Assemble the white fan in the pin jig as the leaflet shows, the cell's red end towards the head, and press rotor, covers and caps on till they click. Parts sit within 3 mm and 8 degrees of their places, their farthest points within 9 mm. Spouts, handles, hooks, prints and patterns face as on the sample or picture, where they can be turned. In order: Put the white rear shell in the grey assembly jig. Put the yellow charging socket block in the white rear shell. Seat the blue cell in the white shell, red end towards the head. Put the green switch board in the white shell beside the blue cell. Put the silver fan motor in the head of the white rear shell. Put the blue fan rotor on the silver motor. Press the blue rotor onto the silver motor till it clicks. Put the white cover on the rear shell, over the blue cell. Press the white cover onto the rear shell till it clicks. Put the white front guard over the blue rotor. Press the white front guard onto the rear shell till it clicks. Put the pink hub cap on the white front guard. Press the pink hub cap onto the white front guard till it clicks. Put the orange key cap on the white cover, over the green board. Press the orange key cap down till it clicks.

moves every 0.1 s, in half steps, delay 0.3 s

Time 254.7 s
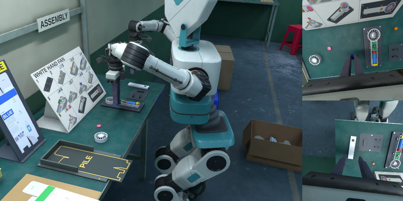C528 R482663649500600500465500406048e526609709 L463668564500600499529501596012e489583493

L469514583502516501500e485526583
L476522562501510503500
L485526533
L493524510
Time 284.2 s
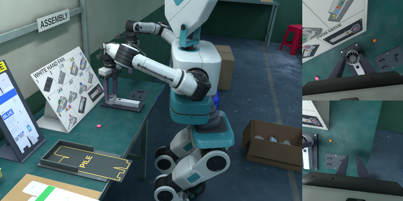C528 R477663649500600500527500596030e521614708 L453677593500600500555500583055e479595524

L500502500500500500510
L500502500500500500508
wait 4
L500496500
L500490500
L500484500
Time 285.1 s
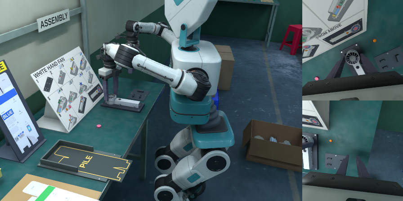C528 R477663649500600500527500596030e521614708 L453677593500600500555500583063e479595524

L500482500
L500488500
hold
L500500500
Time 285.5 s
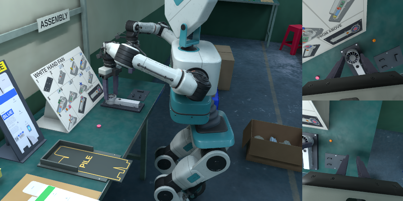C528 R477663649500600500527500596030e521614708 L453676593500600500556500583063e480594524

L500500500500500500479
hold
L500500500
hold
hold
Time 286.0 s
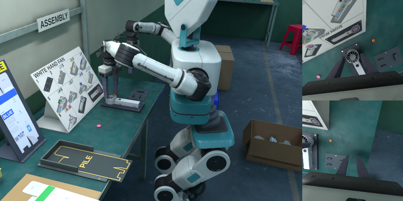C528 R477663649500600500527500596030e521614708 L453674593500600500555500583063e480593523

hold
L500504500
L500510500
L500518500
L500524500
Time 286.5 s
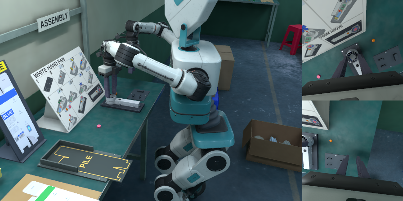C528 R477663649500600500527500596030e521614708 L453674593500600500555500583042e480593523

L500536500e496510503
L500546500e495512509
L500550500
L500548500499500497500
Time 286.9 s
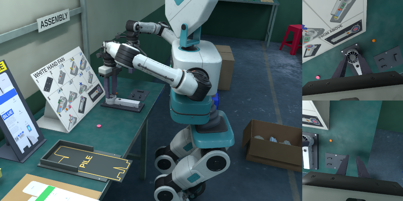C528 R478663649499600500527500596030e521614708 L453675593499600501555500583042e480594523

hold
hold
hold
L500536500
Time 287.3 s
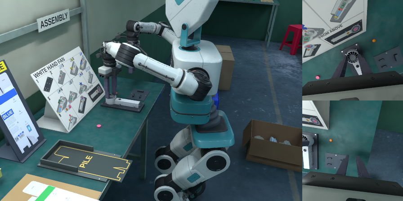C528 R478663649499600500527500596030e522614708 L453675593500600500555500583042e480594524

L501520498
L499492488
L497466471500500500494
L492460439
L489480410e510480419
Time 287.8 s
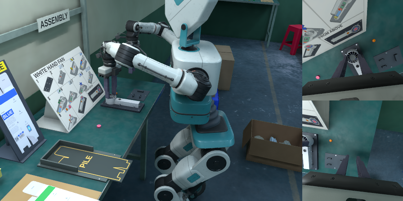C528 R477663650500600500527500596030e522614708 L453675592500600500555500583042e480594524

L485496397e513488412
L486498395e515496413
L489500394e519502415
L488502396498500499500e523504419
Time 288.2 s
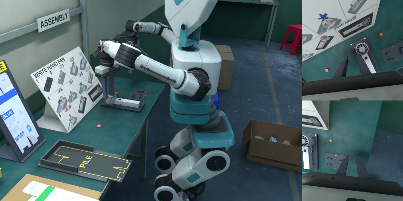C528 R477663649500600500527500596030e521614708 L451670577500600501555500583036e481590511

L488504396e527508424
L487510398e527512428
L488526412e523518440
L492542430
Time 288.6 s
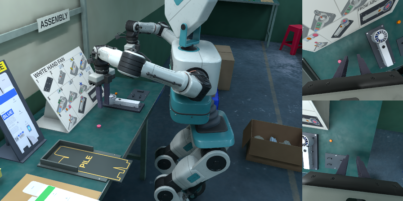C528 R477663649500600500527500596030e522614708 L449670554500600501555500583036e486590492

L495542459
L499532486
L498518499
L499506502
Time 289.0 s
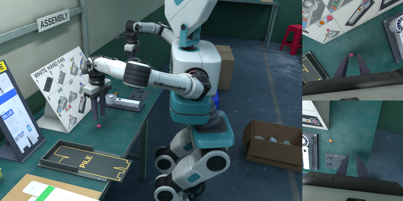C528 R477663649500600500527500596030e522614708 L447676536500600500555499583036e491594478

hold
hold
L500508500
L499516502
L499522502
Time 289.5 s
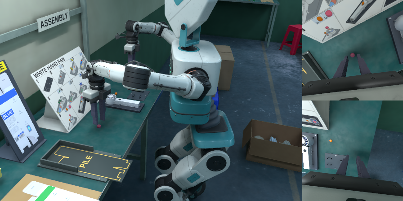C528 R477663649500600500527500596030e521614708 L446679535500600500555500583036e491596477

L497524501
L500522500
L500518500
hold
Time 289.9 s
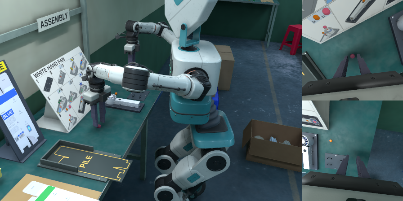C528 R477663649500600500527500596030e521614708 L446683535500600500555500583036e490598477

hold
L500500500500500500479
L500500500
hold
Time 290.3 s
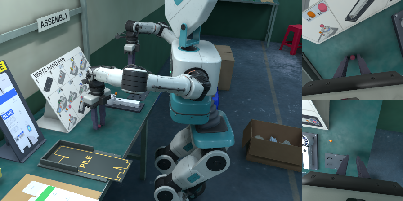C528 R477663649500600500527500596030e521614708 L446686535500600500555500583036e489600477

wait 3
L500500500500500500496
hold
hold
L500486500
L499466502
L501438512e507470508
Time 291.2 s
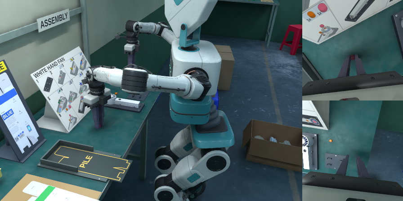C528 R477663649500600500527500596030e521614708 L446686535500600500555500583019e489600477

L504420527e506458519
L508424557e494460540
L513444582e483468561
L512468600e475478575
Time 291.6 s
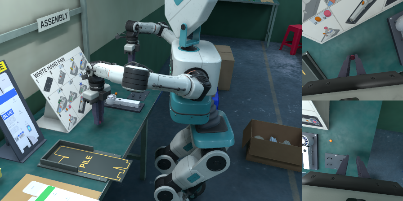C528 R477663649500600500527500596030e521614708 L446679536500600500555500583019e490596478

L513488607e472488581
L514498610e474494586
L515502611e479498589
L513504611e483502591
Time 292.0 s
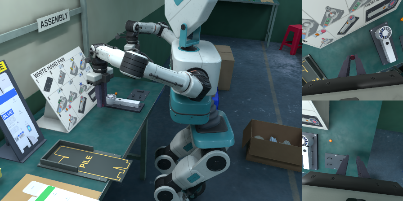C528 R477663649500600500527500596030e521614708 L448666553500600499555500583019e487589490

L513506607e487506591
L511514590e492510578
L510522567
L503524536
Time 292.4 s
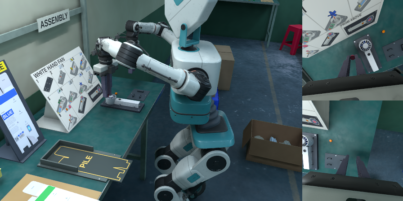C528 R477663649500600500527500596030e521614708 L451666577501600499555500583019e482588510

L501522510
L500514500
hold
hold
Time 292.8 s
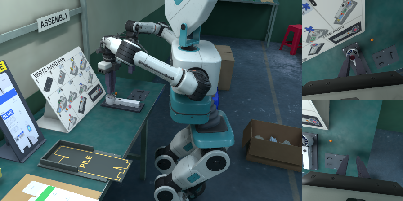C528 R477663650500600500527500596030e521613708 L453670593500600499555500583019e481591524

hold
L499506497
L499510497
L501512498
L500512500
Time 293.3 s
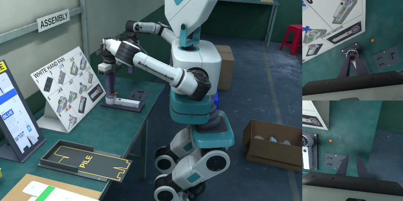C528 R477663649500600500527500596030e521614708 L453672593500600500555500583019e480592524

L500508500
hold
hold
L500500500500500500510
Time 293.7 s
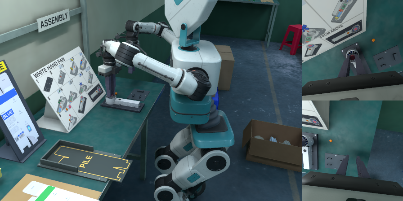C528 R477663649500600500527500596030e521614708 L453674592500600500555500583019e480593524

L500500500500500500507
hold
hold
L500498500
L500494500
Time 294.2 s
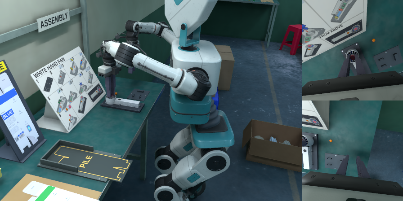C528 R477663649500600500527500596030e521614708 L453674592500600500555500583022e480593524

L500490500
L500488500
L498490499
L498494499
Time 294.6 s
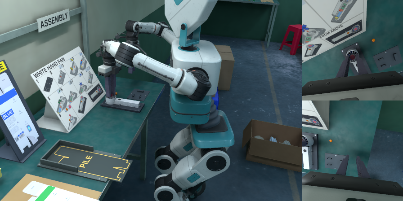C528 R477663649500600500527500596030e521614708 L453673592500600500555500583026e480593523

hold
hold
L500500500500500500474
hold
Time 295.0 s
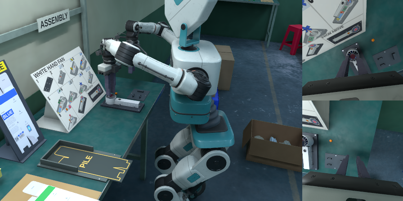C528 R477663649500600500527500596030e521614708 L453672592500600500555500583026e480592523

hold
hold
hold
hold
L500504500
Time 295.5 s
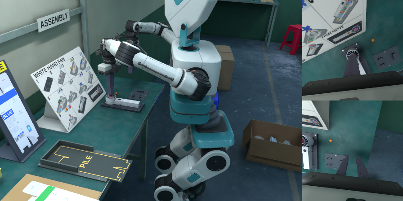C528 R477663649500600500527500596030e521614708 L453672592500600500555500583000e480592523

L500510500
L500518500
L500524500
L500534500
L500544500e497512505
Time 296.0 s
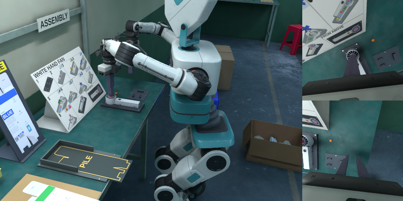C528 R477663649500600500527500596030e521614708 L453673592500600500555500583000e480593523

L500548500e496514507
hold
hold
L500536500
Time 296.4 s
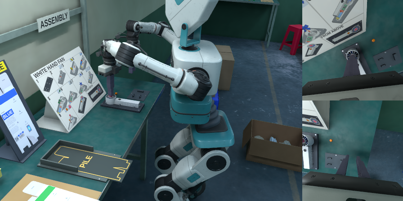C528 R478663649499600500527500596030e521614708 L453673592499600501555500584000e480593523

R494502499 L500520500
R490502493 L499490497
R484502483 L493460487500500500540
R474504463 L480450457502500501540
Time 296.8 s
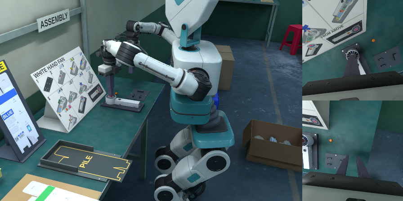C528 R478663649499600500527500596030e522614708 L453673592500600500555500583000e480593524

R460508447 L467466426500500500540e505484439
R449512434 L460484410500500500540e507490433
R448516429e431488447 L461492408500500500540e507498433
R448522429e435492444 L461496408500500500529e506504438
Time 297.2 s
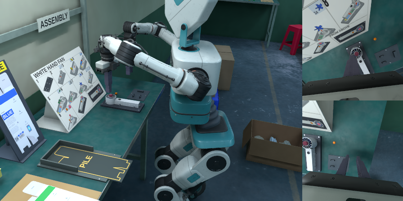C528 R473664644500600500527500596030e516613705 L450666586500600500555500583000e481590520

R450530432e443502446 L458496409e506506442
R462546448e458514459 L458496409e509506446
R475556466e475518475 L460496410
R488548484e488520489 L465496417
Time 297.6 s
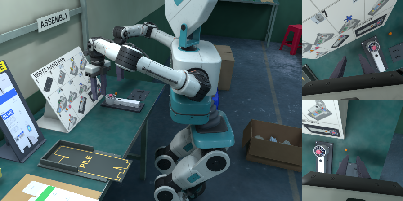C528 R462668628500600501527499596030e501611693 L441664565500600500555500583050e483590504

R496530495 L469496427
R500514500 L476498448
L485500469
L492500485
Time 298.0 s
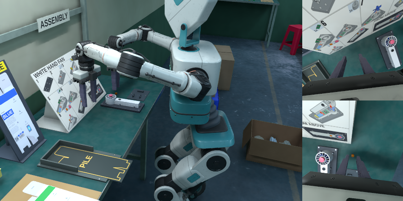C528 R457678621500600500527500596030e494614686 L433663546500600501555499583050e485591493

hold
hold
hold
hold
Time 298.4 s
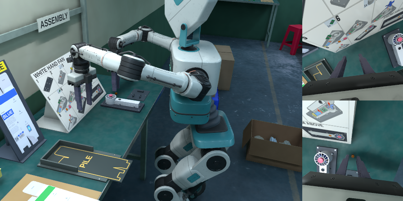C528 R457679621500600500527500596030e494615687 L430663540500600500555500583050e486593489

hold
L501498503
hold
L499500502
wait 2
